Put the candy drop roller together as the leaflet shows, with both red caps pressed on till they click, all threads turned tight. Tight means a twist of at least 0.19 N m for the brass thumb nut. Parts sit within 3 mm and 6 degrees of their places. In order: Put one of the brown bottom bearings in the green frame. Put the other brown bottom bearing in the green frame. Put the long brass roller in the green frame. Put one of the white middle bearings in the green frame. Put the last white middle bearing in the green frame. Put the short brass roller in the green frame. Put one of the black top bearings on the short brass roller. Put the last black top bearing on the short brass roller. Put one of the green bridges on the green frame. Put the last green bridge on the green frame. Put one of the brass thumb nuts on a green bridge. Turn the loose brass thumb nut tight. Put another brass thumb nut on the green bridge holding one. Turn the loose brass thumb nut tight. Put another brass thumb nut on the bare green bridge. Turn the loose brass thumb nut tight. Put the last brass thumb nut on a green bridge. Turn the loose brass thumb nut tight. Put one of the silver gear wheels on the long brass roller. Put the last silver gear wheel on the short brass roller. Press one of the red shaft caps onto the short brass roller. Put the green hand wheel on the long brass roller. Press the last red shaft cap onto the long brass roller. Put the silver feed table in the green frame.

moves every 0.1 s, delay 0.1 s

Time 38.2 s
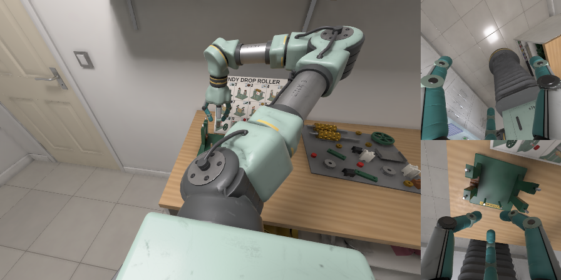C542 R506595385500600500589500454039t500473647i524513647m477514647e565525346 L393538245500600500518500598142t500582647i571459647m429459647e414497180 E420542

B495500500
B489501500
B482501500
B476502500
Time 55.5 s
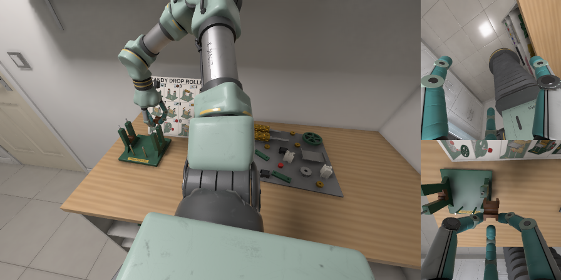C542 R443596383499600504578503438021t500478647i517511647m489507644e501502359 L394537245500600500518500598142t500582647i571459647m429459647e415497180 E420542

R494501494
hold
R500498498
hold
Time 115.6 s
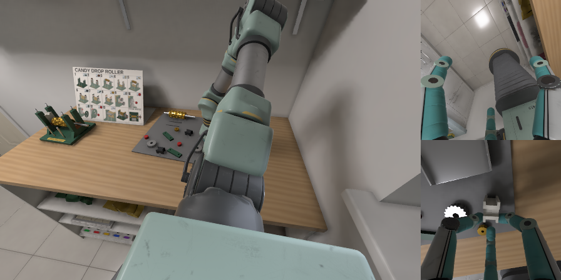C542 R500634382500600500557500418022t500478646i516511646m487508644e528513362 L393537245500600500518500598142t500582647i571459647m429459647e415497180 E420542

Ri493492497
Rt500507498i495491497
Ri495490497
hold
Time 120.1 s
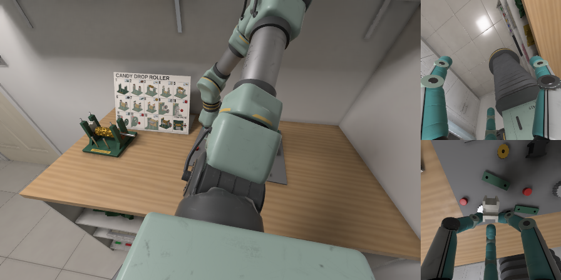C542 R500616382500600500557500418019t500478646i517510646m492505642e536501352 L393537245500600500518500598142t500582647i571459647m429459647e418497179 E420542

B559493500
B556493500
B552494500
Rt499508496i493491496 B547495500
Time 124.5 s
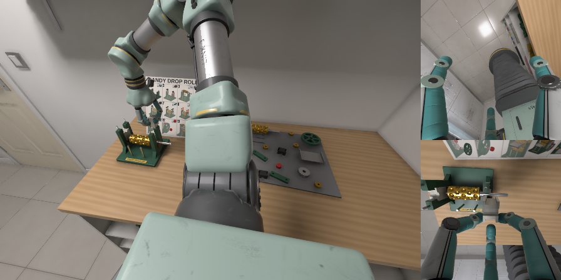C542 R440594381501600505579503439018t500478646i517510646m492505642e498499356 L394537245500600500518500598142t500582647i571459647m429459647e415497180 E420542

R495502501t499506497i495490496m499500500
R490508503499500501500
R489515504t499506498m499501501
R493520502t499506498i495492497m499501501
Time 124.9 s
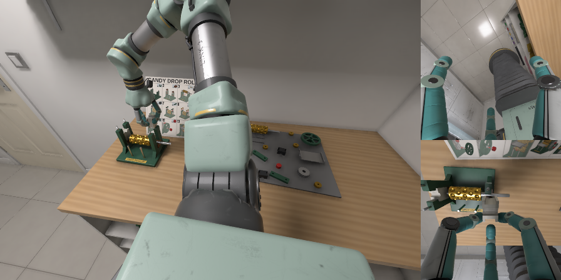C542 R438595381500600505579502439019t500478646i518510646m491505642e496500357 L394537245500600500518500598142t500582647i571459647m429459647e415497180 E420542

R498515500t499506498
R501508499t499506497
hold
hold
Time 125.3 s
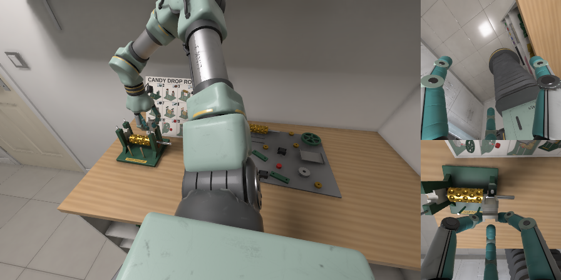C542 R437600382500600504579502439020t500478646i518510647m490506643e494503359 L394537245500600500518500598142t500582647i571459647m429459647e415497180 E420542

R501498498
hold
hold
R501499498499503499500
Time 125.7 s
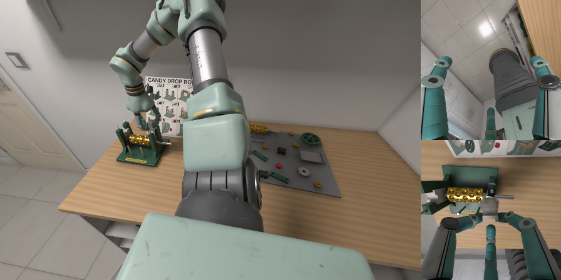C542 R437600382500600504579503439020t500478646i518509647m490506643e494503359 L394537245500600500518500598142t500582647i571459647m429459647e415497180 E420542

R501498497499505498500
R501498497499505497500
hold
hold
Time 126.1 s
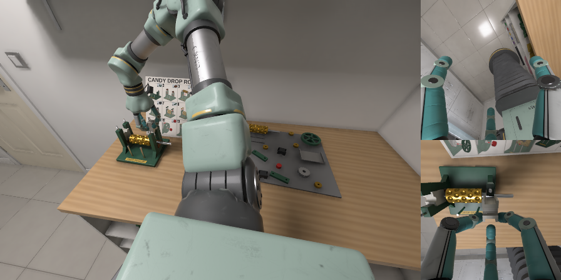C542 R437600381502600503576500435020t500478646i518509647m490506643e492503359 L394537245500600500518500598142t500582647i571459647m429459647e415497180 E420542

hold
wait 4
R501499499501500500500
R501502499
R501505499
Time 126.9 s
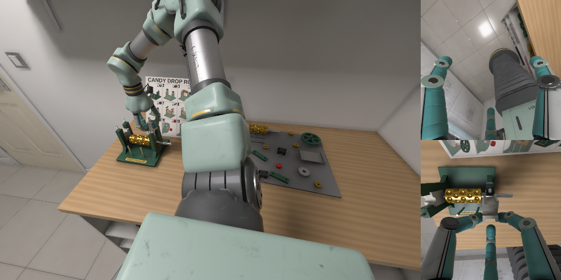C542 R437600381503600503576500435020t500478646i518509647m490506643e492503359 L394537245500600500518500598142t500582647i571459647m429459647e415497180 E420542

R501507499
R501508499
R502508499
R502508499
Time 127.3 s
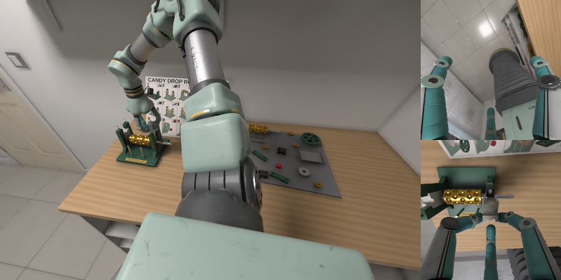C542 R437603382503600504576500435020t500478646i518509647m490506643e491504359 L394537245500600500518500598142t500582647i571459647m429459647e415497180 E420542

hold
R501502498
hold
hold
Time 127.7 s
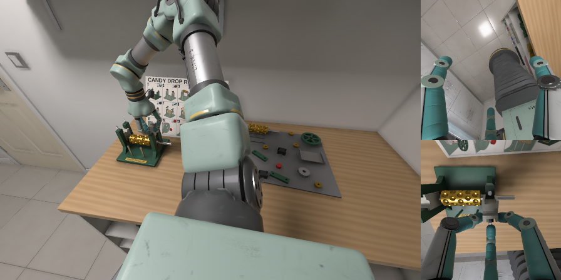C542 R437605382503600503576500435020t500478646i518509647m490506643e490506360 L394537245500600500518500598142t500582647i571459647m429459647e415497180 E420542

R501498499
hold
hold
Rt499504499i495494497m498501501
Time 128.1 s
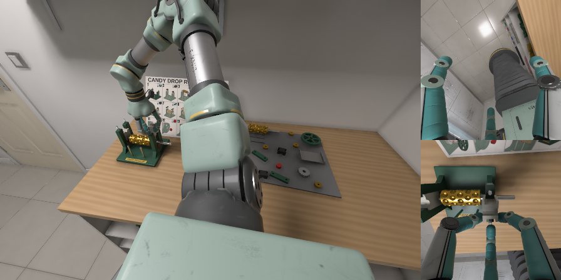C542 R437605382503600504576500435020t500478646i518509647m490506643e490506360 L394537245500600500518500598142t500582647i571459647m429459647e415497180 E420542

Ri496495497m497502501
Rt500503500i497496498m496502502
Ri497497498
Rt500503499i497497499m497501501
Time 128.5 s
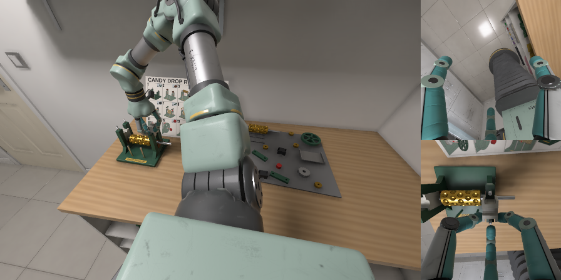C542 R437605382503600503576500435022t500477646i518510646m488507644e490506360 L394537245500600500518500598142t500582647i571459647m429459647e415497180 E420542

Ri498497499m498501501
Rt500502499
hold
hold
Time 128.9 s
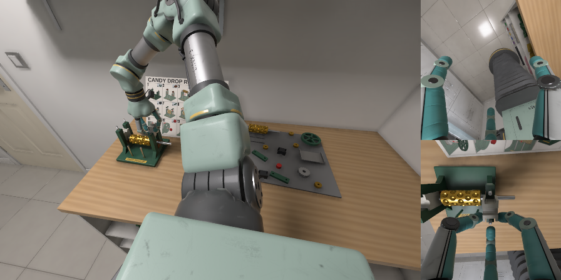C542 R437605382503600503576500435025t500477647i519510647m485508645e490506360 L394537245500600500518500598142t500582647i571459647m429459647e415497180 E420542

R501503499i498498499m499501500
R502508499
R502512499
R503514498
R503517498
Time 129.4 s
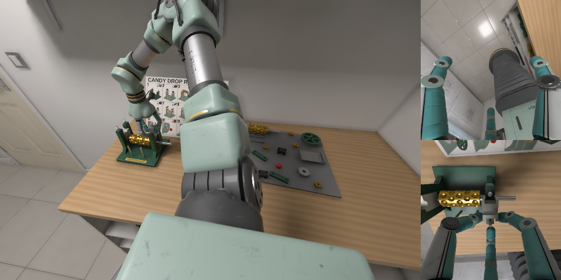C542 R437608382503600503576500435026t500477647i519510647m484509645e490507361 L394537245500600500518500598142t500582647i571459647m429459647e415497180 E420542

R503519498
R503519498
R503517498
R502513498
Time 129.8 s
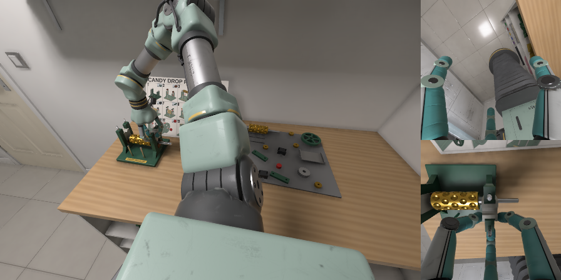C542 R437614382503600503576500435026t500476647i518510647m484509645e488510362 L394537245500600500518500598142t500582647i571459647m429459647e415497180 E420542

R502510498
R502506499
hold
hold
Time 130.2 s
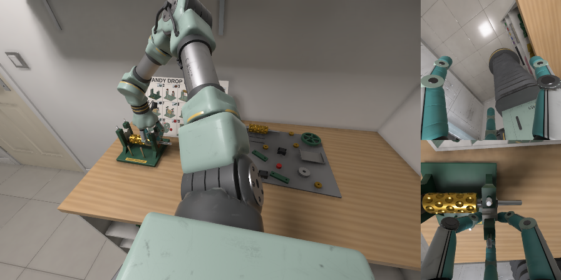C542 R437618381503600504576500435026t500476647i518510647m484509645e487512363 L394537245500600500518500598142t500582647i571459647m429459647e415497180 E420542

hold
Rt500502499
Rt500501500i500499500
Rt500499500i501500500m499500500
Rt500498500i502501500m498501500
Rt500497500i503502500m496502500
Ri503502500m497502500
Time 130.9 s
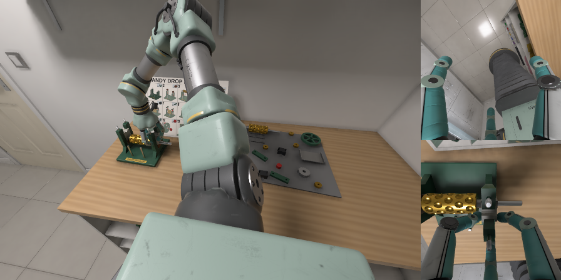C542 R438618382503600504576500435028t500474647i519510646m483509645e487513363 L394537245500600500518500598142t500582647i571459647m429459647e415497180 E420542

Rt500498500
hold
R501496498
R501487498t500501500i501501500m498501501
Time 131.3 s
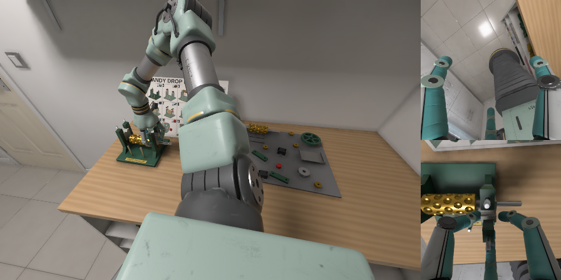C542 R438619382503600503576500435034t500472647i522512646m481511645e487513363 L394537245500600500518500598142t500582647i571459647m429459647e415497180 E420542

R501475498t500502500
R501461499i501501500m497502501
R501453498
R501453498
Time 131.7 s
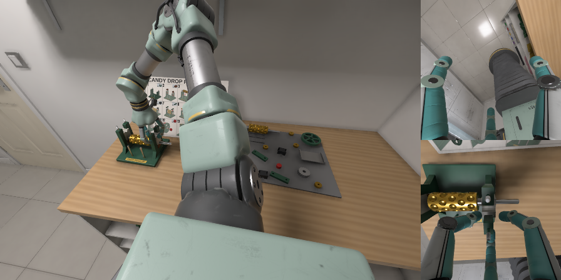C542 R438613381503600504576500435035t500473647i522512647m479512646e489509362 L394537245500600500518500598142t500582647i571459647m429459647e415497180 E420542

R501460498
R501473499
hold
hold
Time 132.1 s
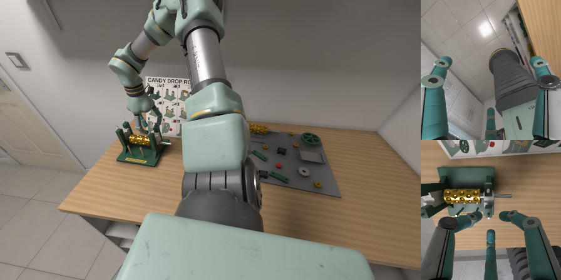C542 R438600381503600504576500435036t500473647i523513647m478513646e492503358 L394537245500600500518500598142t500582647i571459647m429459647e415497180 E420542

hold
hold
R501498498
hold
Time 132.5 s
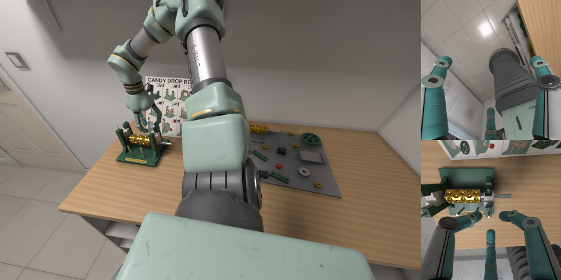C542 R438599382503600503576500435037t500473647i523513647m478513646e493502358 L394537245500600500518500598142t500582647i571459647m429459647e415497180 E420542

hold
R501498498
hold
R501498498
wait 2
R501487498
R501473499
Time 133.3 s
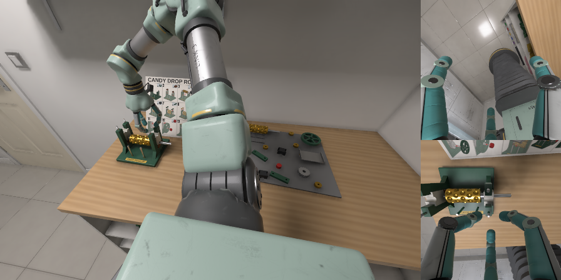C542 R438599381503600503576500435037t500473647i523513647m478513646e493502358 L394537245500600500518500598142t500582647i571459647m429459647e415497180 E420542

R502454499
R506443500t500496500i503502500m496502500
R520445503t500488500i511507500m489506500
R536456509500501501500t500480500i517510500m483510500
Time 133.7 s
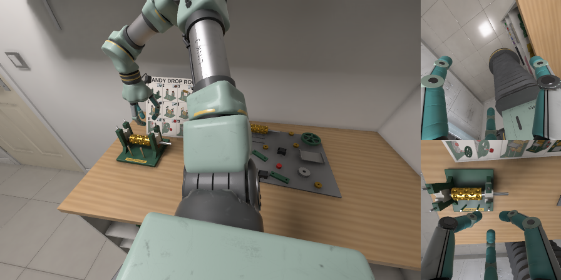C542 R438588381503600504576500435038t500473647i523513647m477514647e495497354 L394537245500600500518500598142t500582647i571459647m429459647e415497180 E420542

R552479514t500476500i522513500m478513500
R561498517t500474500i524514500m476514500
R566513518499501500500t500475500i525514500m475514500
R566517518t500482499i518510499
